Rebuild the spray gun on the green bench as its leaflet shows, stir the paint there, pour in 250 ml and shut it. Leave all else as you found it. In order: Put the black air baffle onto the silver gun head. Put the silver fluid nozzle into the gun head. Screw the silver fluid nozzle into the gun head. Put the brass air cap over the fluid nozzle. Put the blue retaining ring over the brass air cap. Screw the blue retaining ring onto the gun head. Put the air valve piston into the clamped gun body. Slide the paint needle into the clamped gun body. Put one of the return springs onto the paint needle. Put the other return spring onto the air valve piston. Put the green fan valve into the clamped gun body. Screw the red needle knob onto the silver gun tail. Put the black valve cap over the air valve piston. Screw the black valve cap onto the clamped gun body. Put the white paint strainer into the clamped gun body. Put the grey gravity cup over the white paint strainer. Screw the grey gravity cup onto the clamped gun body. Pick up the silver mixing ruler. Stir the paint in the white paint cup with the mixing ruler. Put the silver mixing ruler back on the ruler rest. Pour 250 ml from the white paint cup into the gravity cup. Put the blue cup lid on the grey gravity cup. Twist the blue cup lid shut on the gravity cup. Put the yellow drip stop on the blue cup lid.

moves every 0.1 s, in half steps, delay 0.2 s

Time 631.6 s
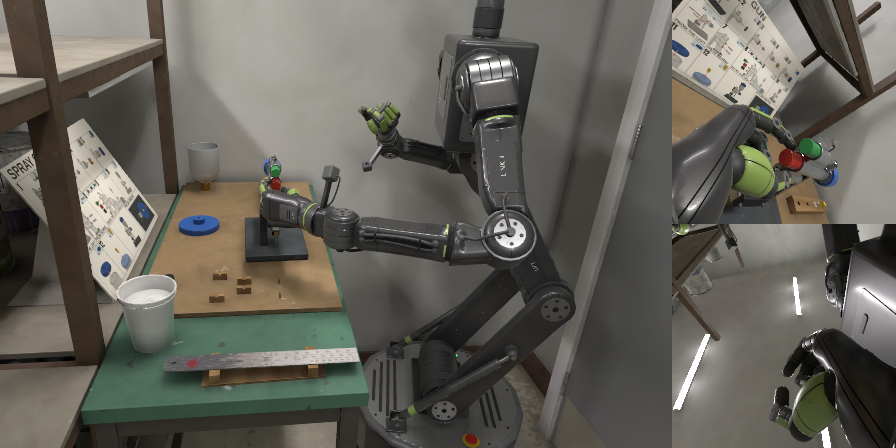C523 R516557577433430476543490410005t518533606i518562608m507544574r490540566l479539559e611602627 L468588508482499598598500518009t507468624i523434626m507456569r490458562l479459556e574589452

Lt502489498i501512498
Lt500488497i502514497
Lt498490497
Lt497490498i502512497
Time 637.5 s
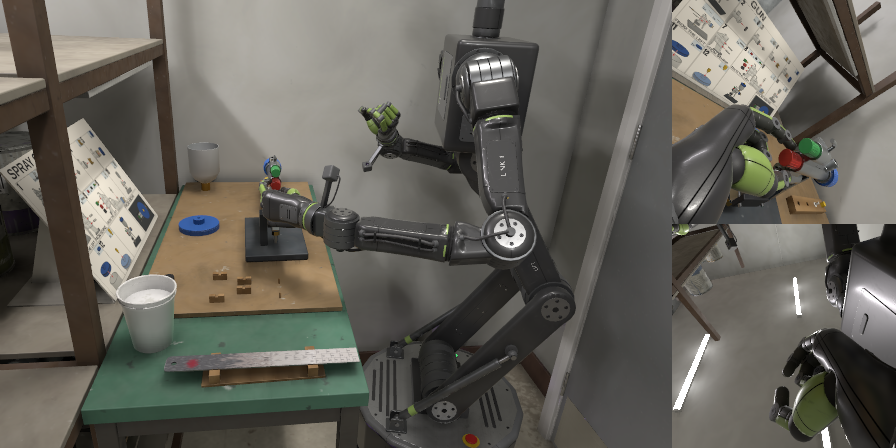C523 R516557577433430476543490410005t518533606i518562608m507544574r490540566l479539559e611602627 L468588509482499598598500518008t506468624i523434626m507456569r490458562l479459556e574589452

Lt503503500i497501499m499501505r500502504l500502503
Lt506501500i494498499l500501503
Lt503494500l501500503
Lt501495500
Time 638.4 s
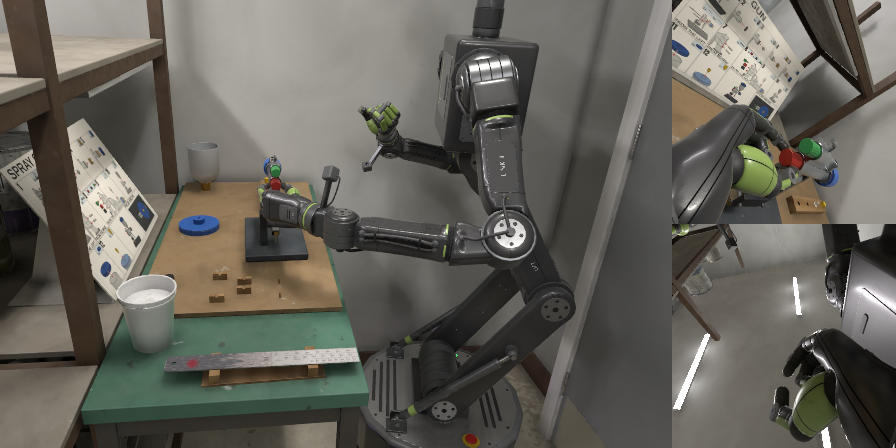C523 R516557577433430476543490410005t518533606i518562608m507544574r490540566l479539559e611602627 L468588509482499598598500518007t515466625i515431625m506457574r490460566l479461560e574589452

Lt505466483i506533486m500500497
Lt505465482i506533485m500500497r500500497l501500497
Lt505465482m500500497r500500497
Lm500500497r500500497l500500498
Lm500500497r500500497l500500498
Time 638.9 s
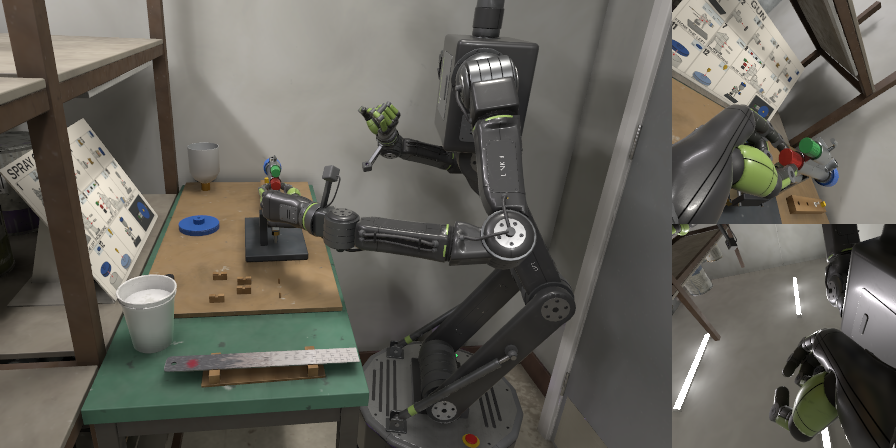C523 R516557577433430476543490410005t518533606i518562608m507544574r490540566l479539559e611602627 L468588509482499598598500518003t515464623i515435624m506457571r490460563l479460557e574589452

Li506533485m500500497l500500498
Lt504472487i505526490m500500497r500499497l500499498
L499498502497500505500t502479492i503518494m500500497l500499498
L499498502498500513500t502484494i500514495m500500497r499499497l500499498
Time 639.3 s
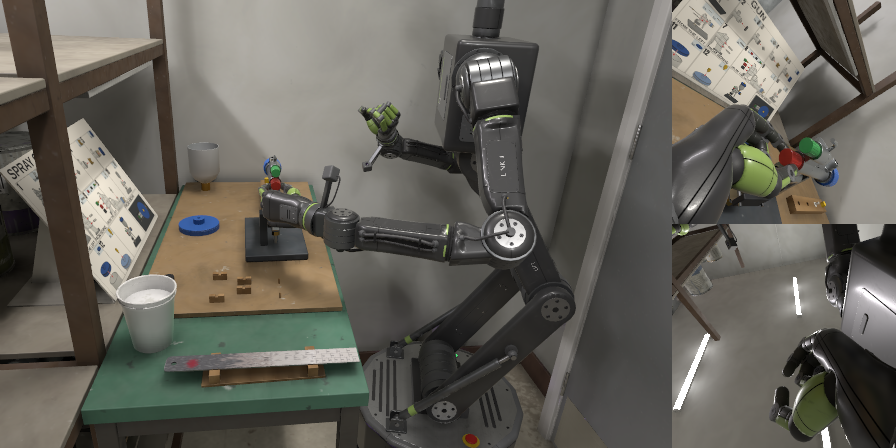C523 R516557577433430476543490410005t518533606i518562608m507544574r490540566l479539559e611602627 L468588509482499598598500518003t515464624i515435624m506457567r491460560l479460554e574589452

L499498502497500514500t502480492i499518494m500499498r499499498l500499498
L501500503497500510500t503477491i502520493
L501500503499500506500t504475490i504523492m500499499r500498499l500499499
L499500502499500506500t504475489i504524491m500499500
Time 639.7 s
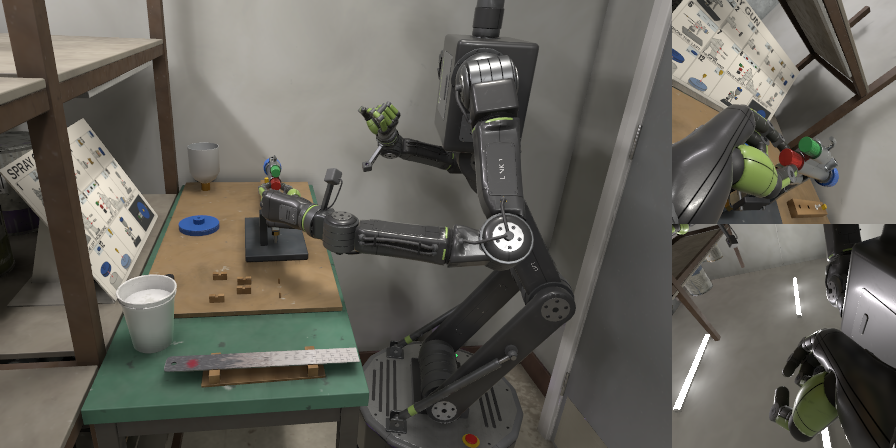C523 R516557577433430476543490410005t518533606i518562608m507544574r490540566l479539559e611602627 L468588509482499598598506518004t515464624i516434625m506456563r490459556l478459551e575592455

L499500502499500506500t503474489
L501498503499500506500t503471486i503528488
L501498503499500511500t504468484i504531486
L499500502497500514500t504466482i506533485
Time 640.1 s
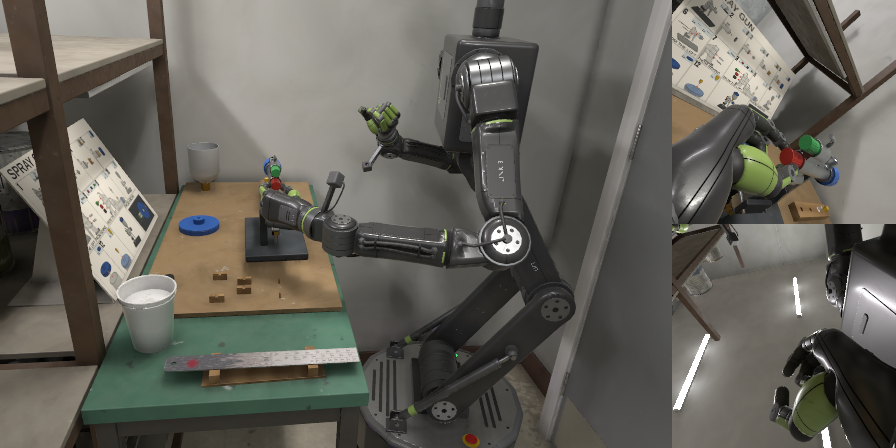C523 R516557577433430476543490410005t518533606i518562608m507544574r490540566l479539559e611602627 L468589509482499598598511518004t516464624i517434625m506455563r490457555l478458550e575594458

L499500502496500516500
L501500503497500519500
L501498503497500519500t503470485i505530487
L501496503497500519500t503469484i505532485
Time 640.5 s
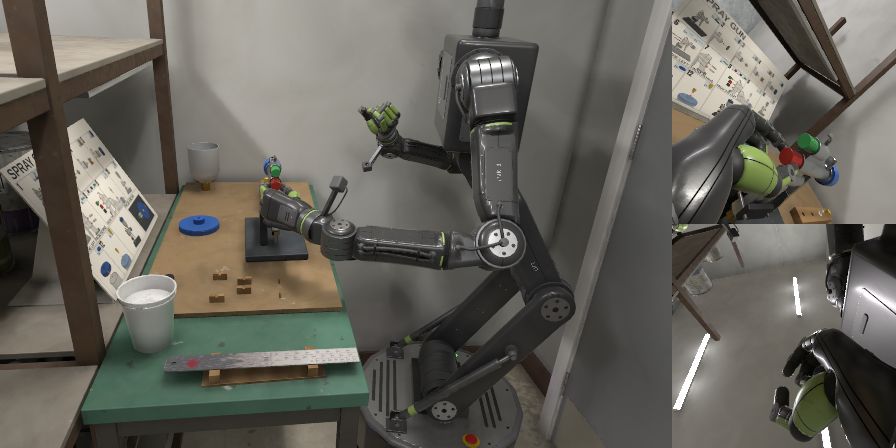C523 R516557577433430476543490410005t518533606i518562608m507544574r490540566l479539559e611602627 L468589509482499598596521518003t516463623i516434625m506455563r490457555l478458550e574597463

L501496503496500516500t503467483i507534484
L501498503499500511500t502470485i506531486
L501496503498502508500t501467483i506534484
L503496504499502506500
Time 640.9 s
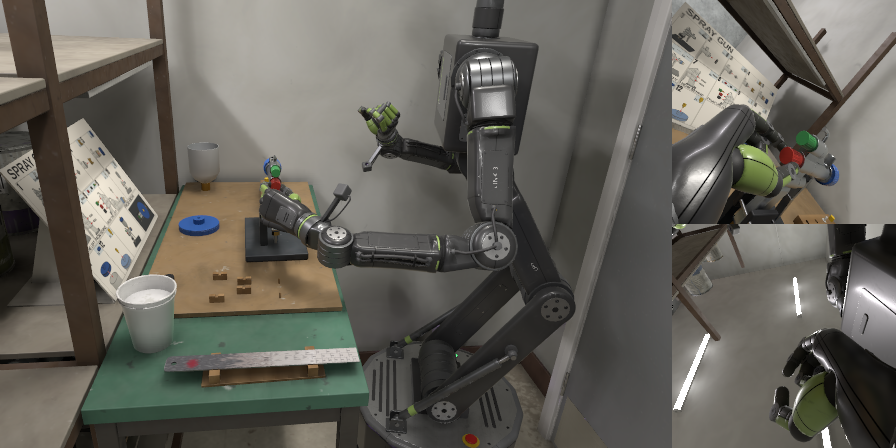C523 R516557577433430476543490410005t518533606i518562608m507544574r490540566l479539559e611602627 L468589509482499598593534517003t518462623i515434625m506455563r490457555l478458550e573601468

L503496504499500506500
L501498503500500500500
hold
hold
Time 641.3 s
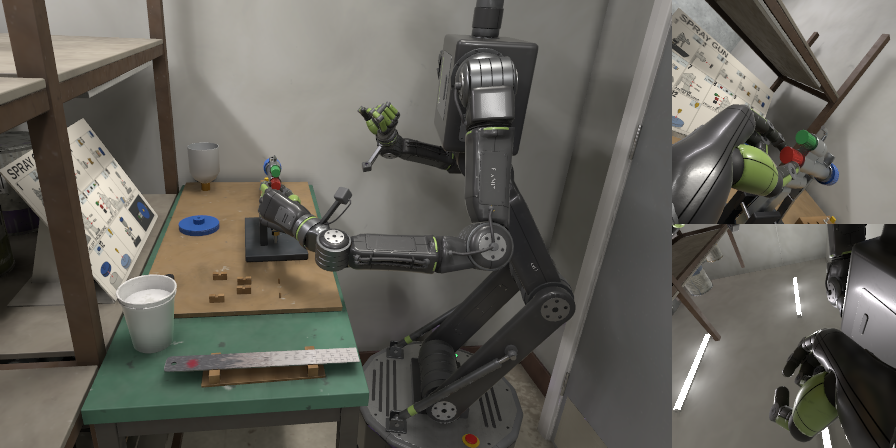C523 R515557577433430476543490410005t518533606i518562608m507544574r490540566l479539559e611602627 L468589508483499598591538516003t518462623i516434625m506455563r490457555l478458550e572601470

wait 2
Lt499476489i503525490
Lt500493498i501508498
Lt500501500i501499500
Lt500503500i501497500
Lt500506500i501495500m500500501
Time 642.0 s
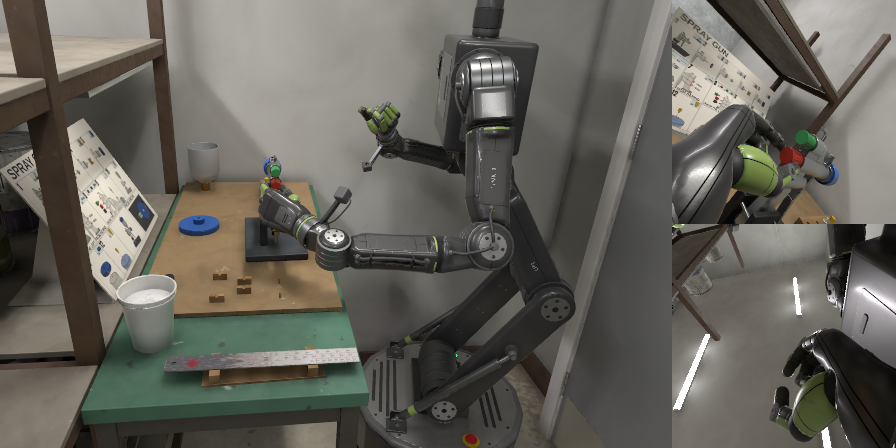C523 R516557577433430476543490410005t518533606i518562608m507544574r490540566l479539559e611602627 L468589508483499599591537516004t518463624i515433625m506455563r490457555l478458550e572601470

Lt498514500i500493500m500501505r500501502l500501501
Lt498512500m500502507r500502506l501502505
Lt498507500i499500500m500502508r500501504l501503505
L500498496i500504500m500500506r500501506l501502506
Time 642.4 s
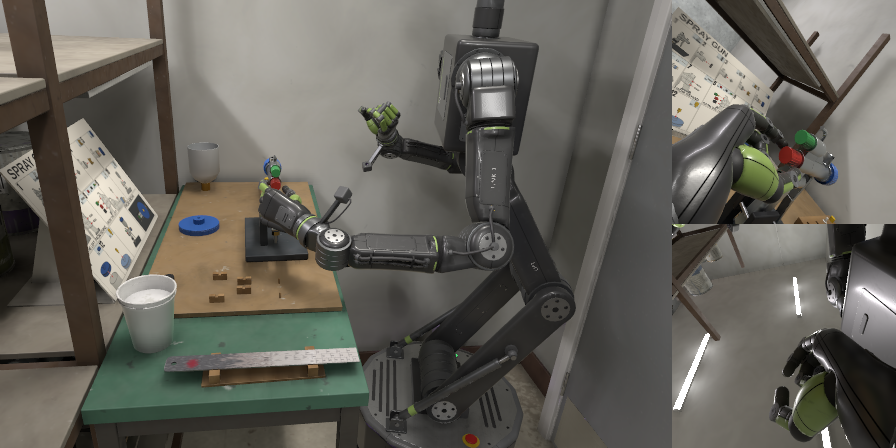C523 R516557577433430476543490410005t518533606i518562608m507544574r490540566l479539559e611602627 L468589509483499599591537516017t517473624i516426625m506456566r490458557l478459551e572601470

L503498479r500501505
L503500462496500498500r500501505l500500503
L491504451487500496500m500500501r500500502
L470508447474500494500m500500501r500500501l500500501
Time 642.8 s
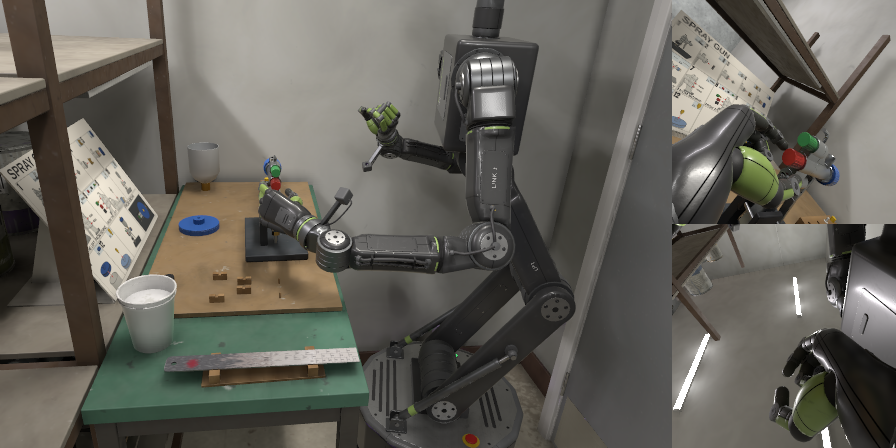C523 R516557577433430476543490410005t518533606i518562608m507544574r490540566l479539559e611602627 L468589506483499599591537516020t516477624i515429625m506456573r490460564l479461558e572601469

L436516453460498491500
L411526463448498488500
L404526464442496487500e411432436
L409524459440496486500
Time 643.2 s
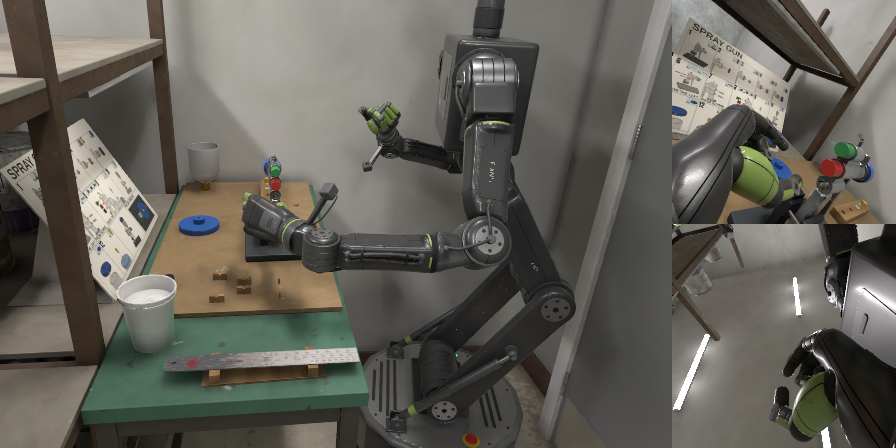C523 R516557577433430476543490410005t518533606i518562608m507544574r490540566l479539559e611602627 L459593495483522596593535509019t516477624i516429625m506456574r490460566l478461559e566595459

L418520455440496486500
L426518455440496486500
L435514456439496488500
L440512459439496488500
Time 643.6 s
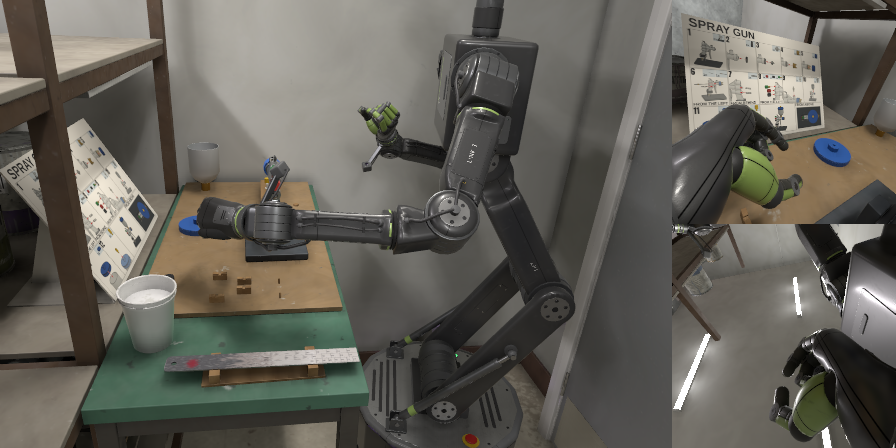C523 R516557577433430476543490410005t518533606i518562608m507544574r490540566l479539559e611602627 L440600484485562577596526497019t515477624i516429625m506456574r490460566l478461559e547580448

L447510463440496486500
L453510468442496487500
L461510476444498488500
L466510483447498490500
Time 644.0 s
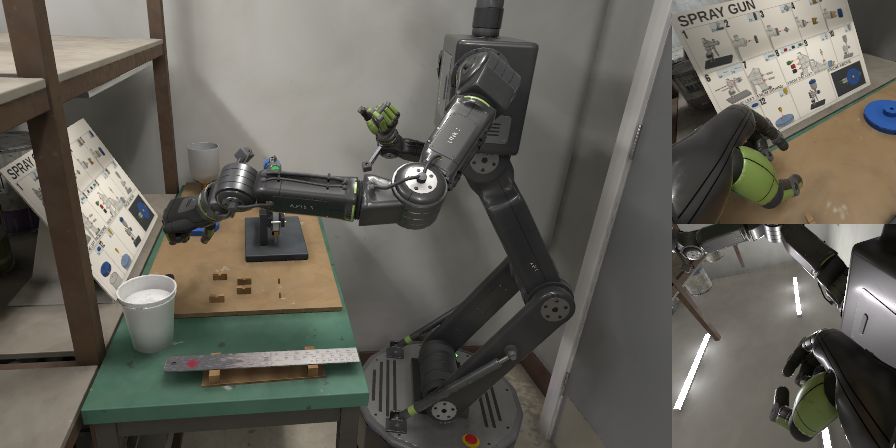C523 R516557577433430476543490410005t518533606i518562608m507544574r490540566l479539559e611602627 L429604475491587548598515491019t515477624i516429625m506456574r490460566l478461559e532569447

L473510491455498491500
L480512499466498492500
L483516503476498495500
L486514506486500497500
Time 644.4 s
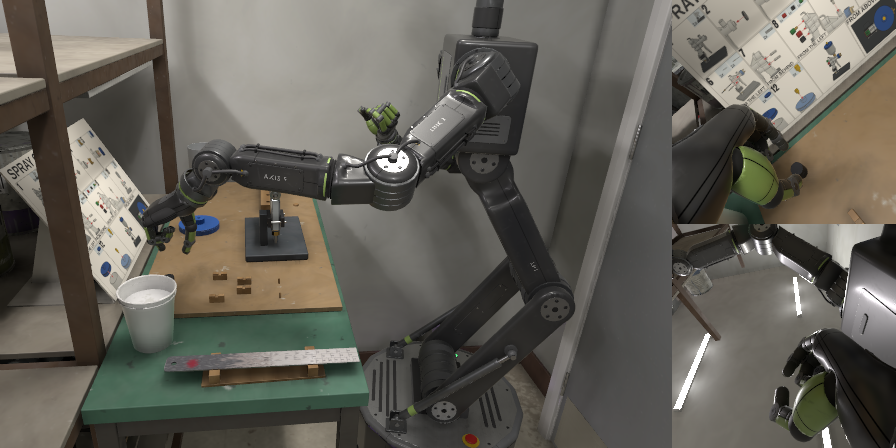C523 R515557577433430476543490410005t518533606i518562608m507544574r490540566l479539559e611602627 L421608468499600510599502490019t515477624i516429625m506456574r490460566l478461559e521563452

L493508505491500500500
hold
hold
hold
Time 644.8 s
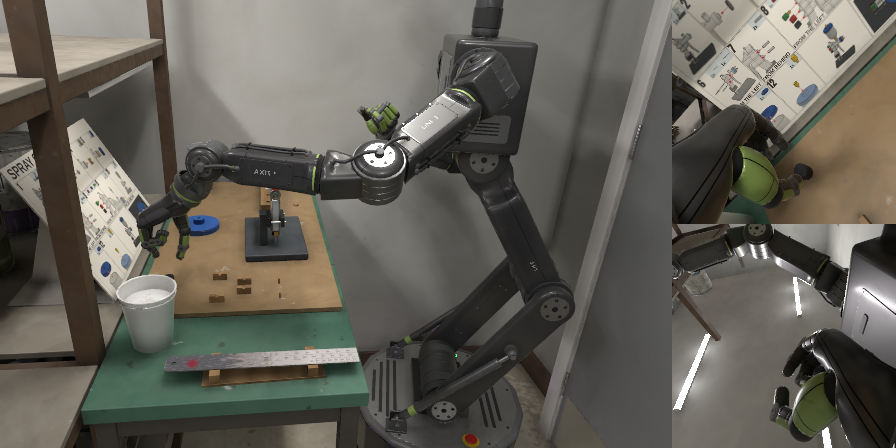C523 R515557577433430476543490410005t518533606i518562608m507544574r490540566l479539559e611602627 L418611468500600500600500490019t515477624i516429625m506456574r490460566l478461559e517562457

hold
hold
L502496505
hold
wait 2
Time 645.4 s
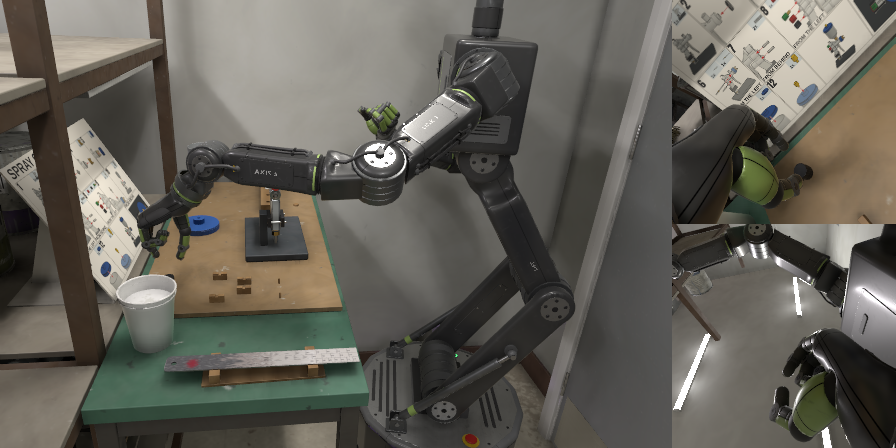C523 R515557577433430476543490410005t518533606i518562608m507544574r490540566l479539559e611602627 L418611469500600500600500490019t515477624i516429625m506456574r490460566l478461559e517562457

L502508496
L501522489500498500500
L502532487
L501538489
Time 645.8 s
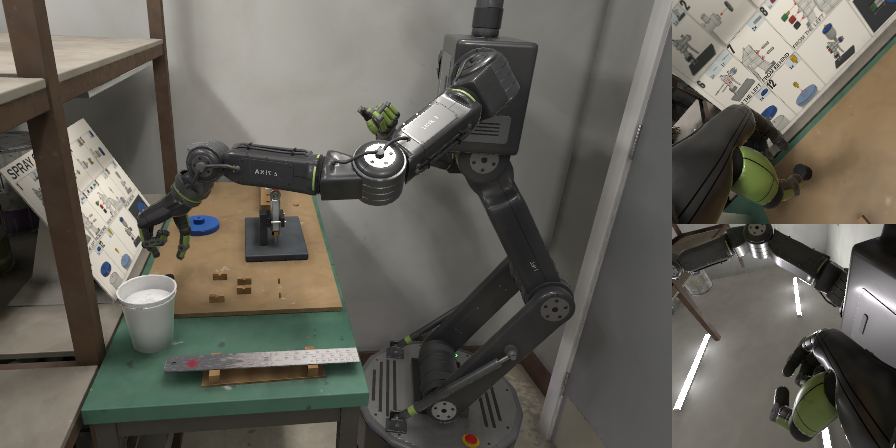C523 R515557577433430476543490410005t518533606i518562608m507544574r490540566l479539559e611602627 L418612468500600500600500490019t515477624i516429625m506456574r490460566l478461559e517563457

L500536496
L502530501
L504522502
L502516501
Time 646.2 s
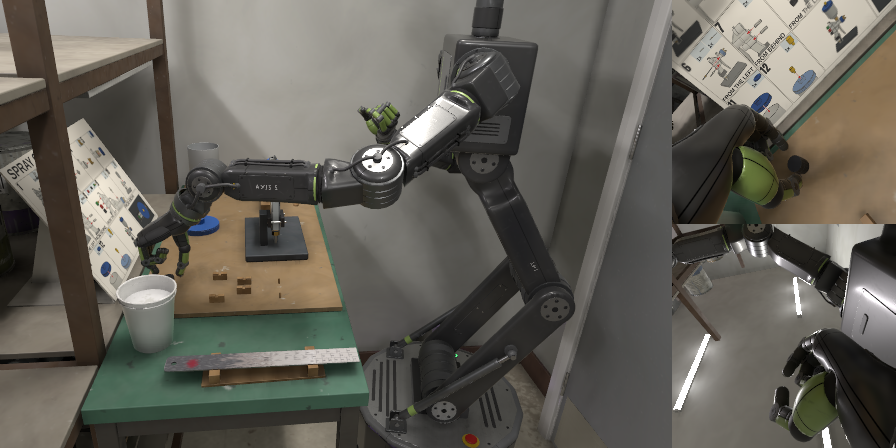C523 R515557577433430476543490410005t518533606i518562608m507544574r490540566l479539559e611602627 L418620466500600500600500491019t515477624i516429625m506456574r490460566l478461559e516565459

L502508501
hold
hold
hold
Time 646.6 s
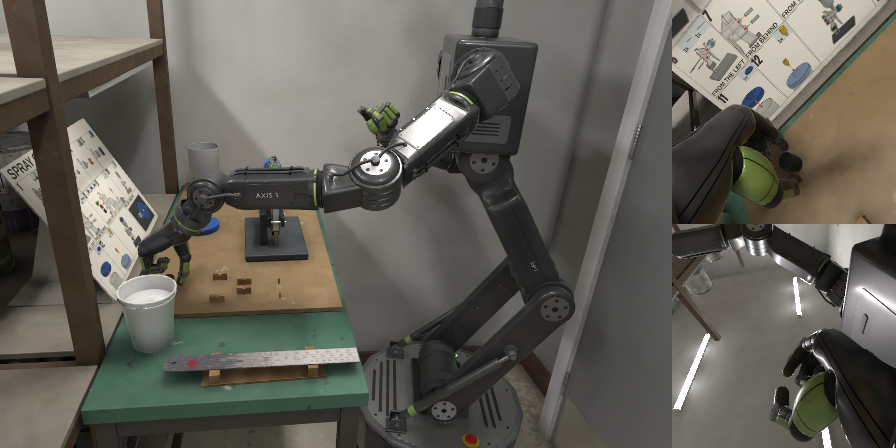C523 R515557577433430476543490410005t518533606i518562608m507544574r490540566l479539559e611602627 L418624466500600500600500491019t515477624i516429625m506456574r490460566l478461559e516566460

L503496499t499497500i499503500
hold
Li500504500
Lt500497500i500504500
Li500504500
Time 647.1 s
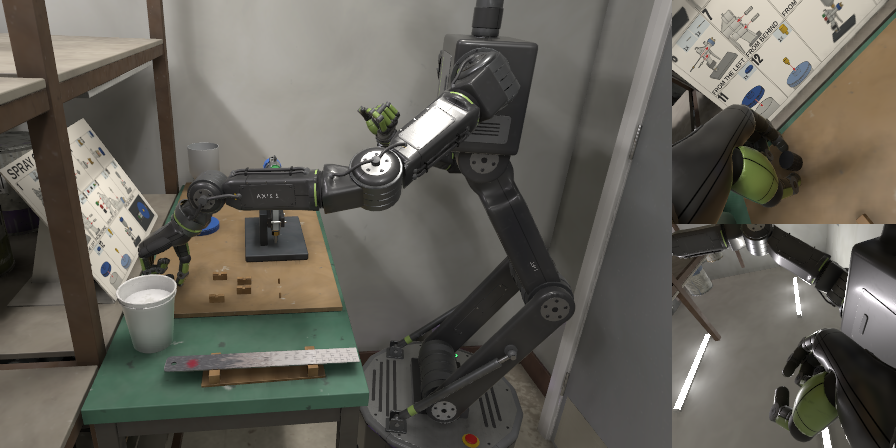C523 R515557577433430476543490410005t518533606i518562608m507544574r490540566l479539559e611602627 L418624466500600500600500491016t515475624i515431625m506456574r490460566l478461559e516566460

L502496501t500497500i500504500
Lt500497500i500504500
Li500504500
Lt500497500i500504500
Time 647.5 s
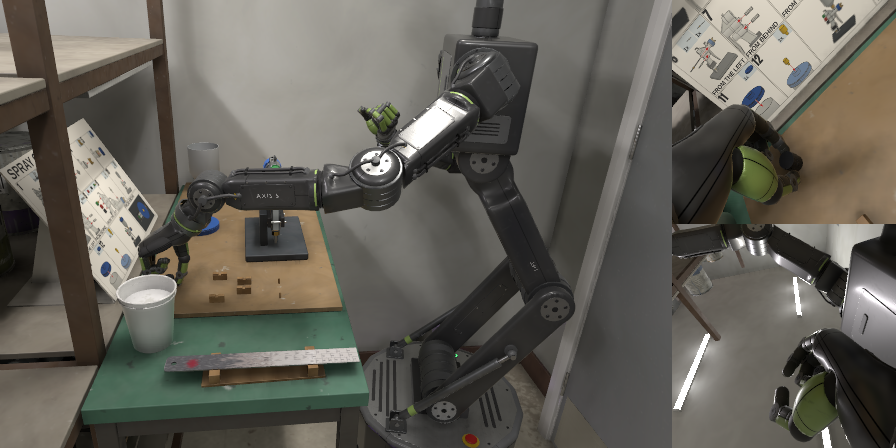C523 R515557577433430476543490410005t518533606i518562608m507544574r490540566l479539559e611602627 L418624466500600500600500491011t515472624i515436625m506456574r490460566l478461559e516566460

Lt500498500
Lt501491498i502509497m500500498r500500498l500499499
Lt502485496i503515495m500500497r500500497l501500497
Lt502484495i503514494m500500497l501499497
L502494501t502482495i502516495m500500497r500500497
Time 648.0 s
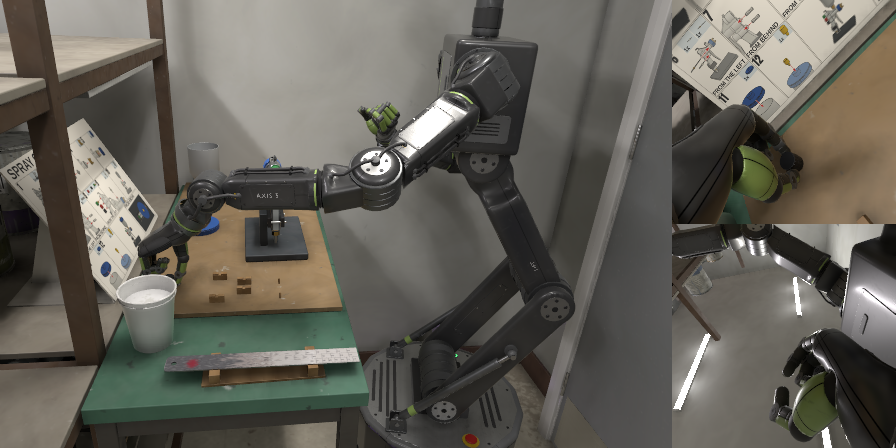C523 R515557577433430476543490410005t518533606i518562608m507544574r490540566l479539559e611602627 L418624466500600500600500491008t515470624i515439625m506456573r490460565l478461559e516566460

L502478501i502516494m500500497r500500497l501499498
L504460502504498502500t502482494m500500497l500500498
L512456508518494500500i503517494m500500497r500500497l500500498
L522464515533492496500t502483494m500500497l500500498
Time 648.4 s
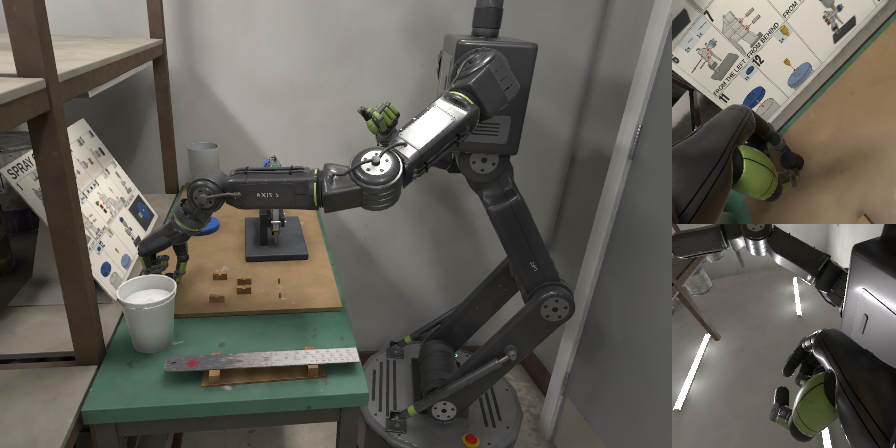C523 R515557577433430476543490410005t518533606i518562608m507544574r490540566l479539559e611602627 L418622466500600500600500491006t515469624i516439625m506456569r490460561l479460556e517566460

L532476525546490496500t501487496i501514495m500500497r500499497l500499498
L544484533554486495500t502485495i501516494m500500497l500499498
L552488535556484494500t502483495i502517494
L554488536558486495500t502481494i503519493m500499498r499499499l500499499e555524469
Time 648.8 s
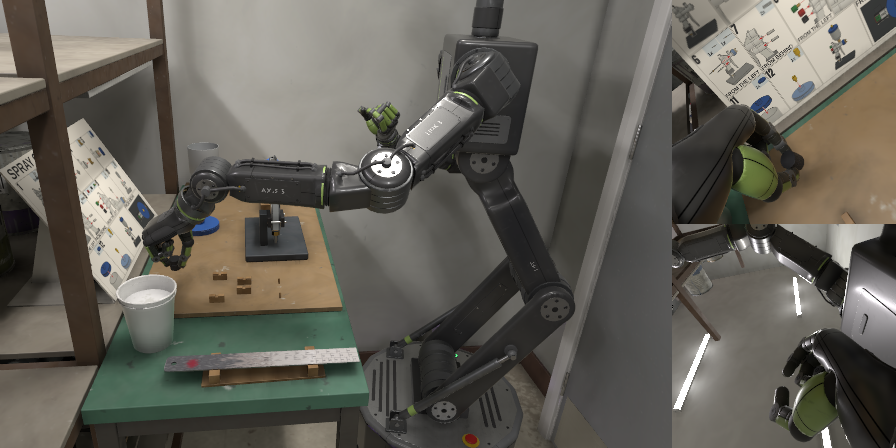C523 R515557577433430476543490410005t518533606i518562608m507544574r490540566l479539559e611602627 L421616468501599516600500496006t515468624i517439625m507456566r490460559l479460553e521566455

L557490535558486495500t503479492i504521491l500499499
L561488535558484495500r500499499
L565484535558484495500r500498499
L569480532558486495500i503521492
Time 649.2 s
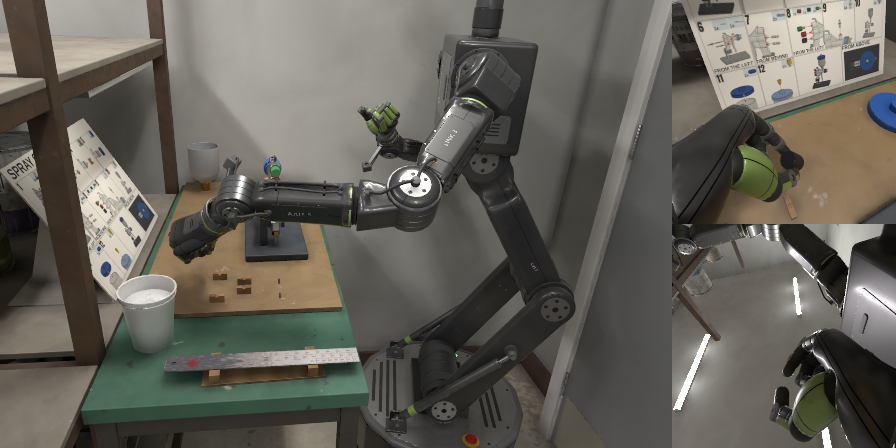C523 R515557577433430476543490410005t518533606i518562608m507544574r490540566l479539559e611602627 L431613477500583555600496506006t515468624i515440625m507455563r490459557l478459551e533572449

L574476530560486496500
L579470530558486495500
L583466530555486496500
L582462529553488497500
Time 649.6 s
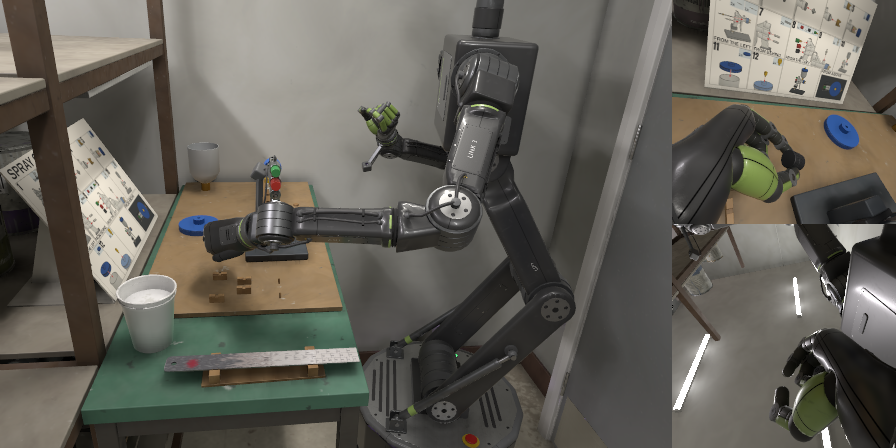C523 R516557577433430476543490410005t518533606i518562608m507544574r490540566l479539559e611602627 L445609486495553585598488513006t516468624i518439625m507455563r490457556l478458551e550578445

L570464526545490495500e580520510
L552470526535492497500e561516512
L531480528525494499500
L513490529516498499500t505480493i500522490
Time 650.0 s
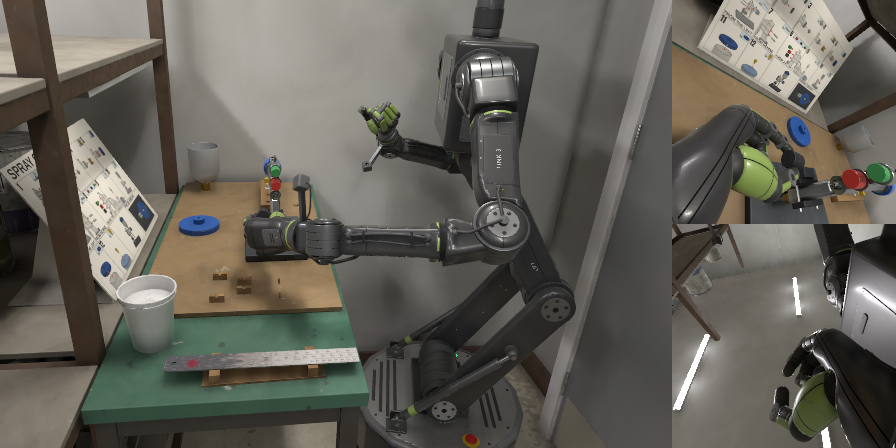C523 R516557577433430476543490410005t518533606i518562608m507544574r490540566l479539559e611602627 L464599493486513598596478517006t515468623i519439626m507455563r490457556l478458551e570583446

L502496519507500499500
L500500509
Lt501486496i502514496
Lt499491498i501508498
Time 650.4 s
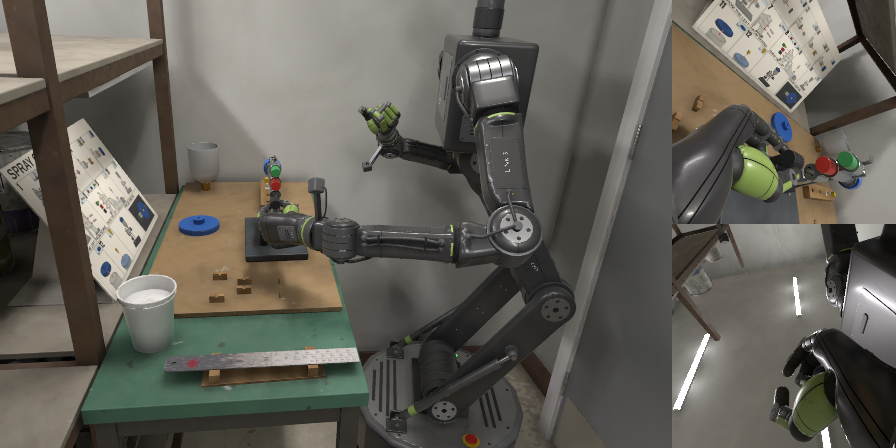C523 R516557577433430476543490410005t518533606i518562608m507544574r490540566l479539559e611602627 L468596498483500599595475517006t518468624i516440625m507455563r490457556l478458551e575586448

Lt498491498
hold
hold
L497500501
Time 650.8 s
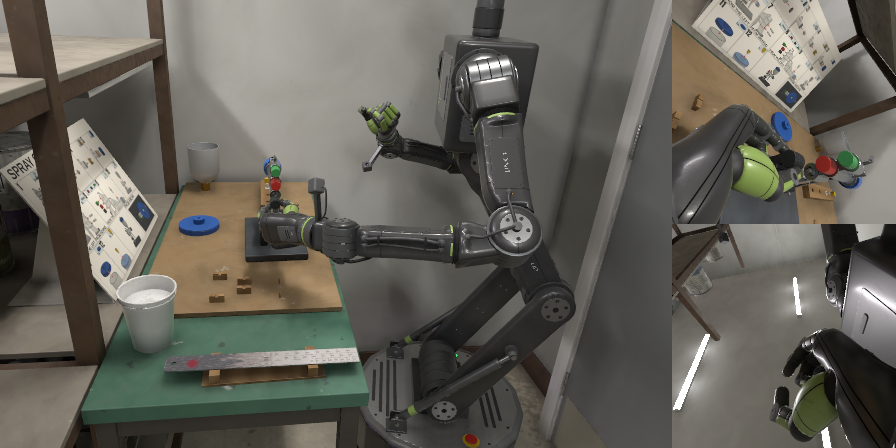C523 R516557577433430476543490410005t518533606i518562608m507544574r490540566l479539559e611602627 L468596498483500599595475517007t518469624i515439625m507455563r490457556l478458551e575586448

hold
hold
hold
L502498505
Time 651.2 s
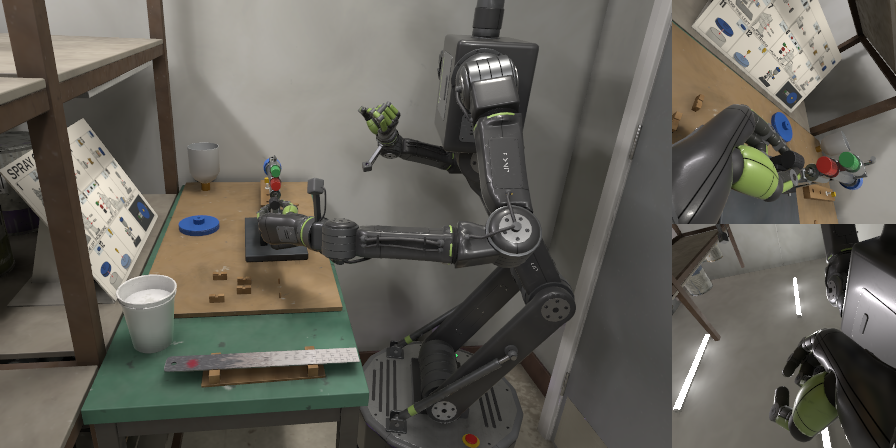C523 R516557577433430476543490410005t518533606i518562608m507544574r490540566l479539559e611602627 L468596498483500599595475516007t517469624i515439625m507455563r490457556l478458551e575586448

L502498510502502501500
L503500513
L500500513
L500500513500502500500
L500498513
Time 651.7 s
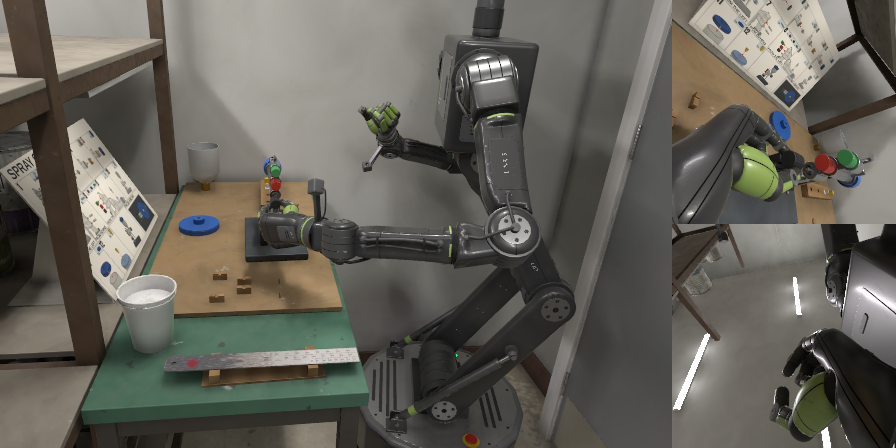C523 R516557577433430476543490410005t518533606i518562608m507544574r490540566l479539559e611602627 L468596500484499599596475515007t517469624i515439625m507455563r490457556l478458551e575587449

L501498512t499491497
L501498512500502500500
L500498513
L498498513
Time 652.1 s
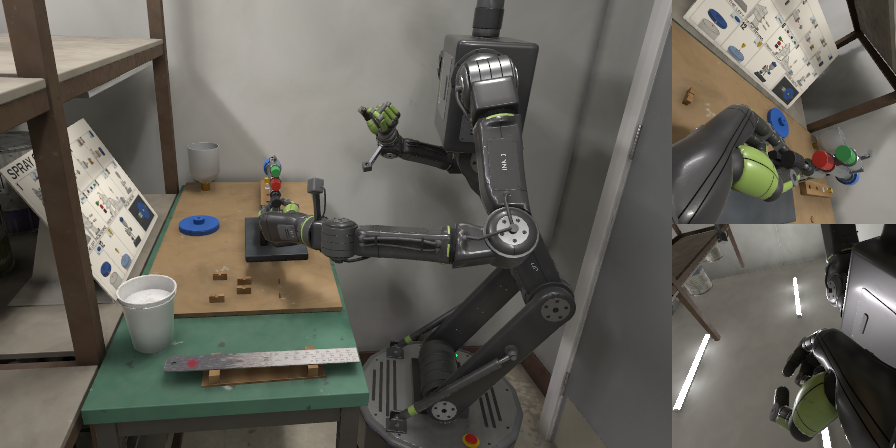C523 R516557577433430476543490410005t518533606i518562608m507544574r490540566l479539559e611602627 L468596502485499599596475515007t517469624i515439625m507455563r490457556l478458551e574587449

L498498513
L498500513
L498500513
L498498513
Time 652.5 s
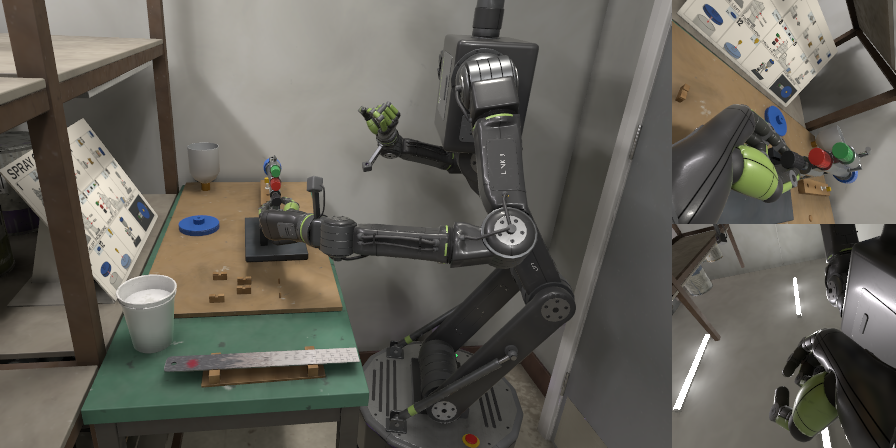C523 R516557577433430476543490410005t518533606i518562608m507544574r490540566l479539559e611602627 L468596504486499599596475514007t516469624i515439625m507455563r490457556l478458551e574587450

L499498511
hold
L499498506
L499498506
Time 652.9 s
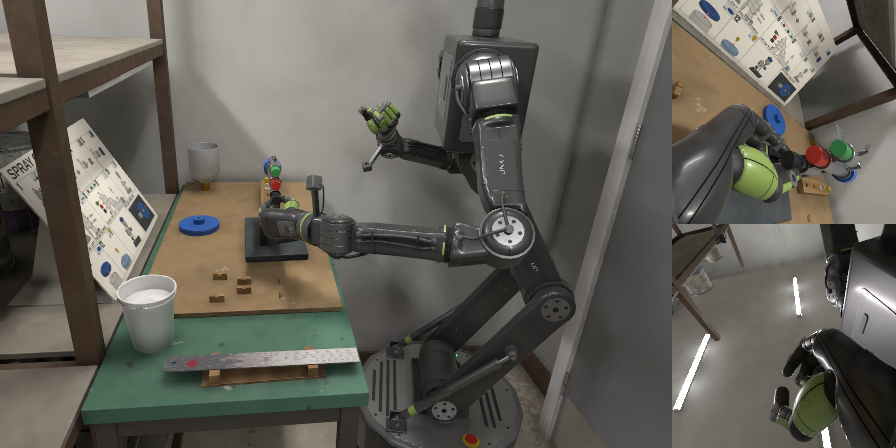C523 R516557577433430476543490410005t518533606i518562608m507544574r490540566l479539559e611602627 L468596506486499599596475514007t516469624i515439625m507455563r490457556l478458551e573588450

L499498506
hold
L499498506
hold
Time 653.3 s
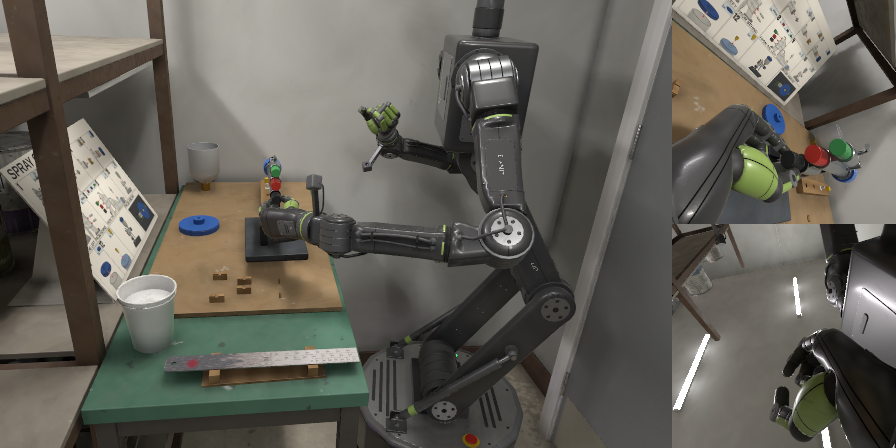C523 R516557577433430476543490410005t518533606i518562608m507544574r490540566l479539559e611602627 L468596507485499599596475514007t516469624i515439625m507455563r490457556l478458551e573588450

L499498506
L499498506
L499498506
hold
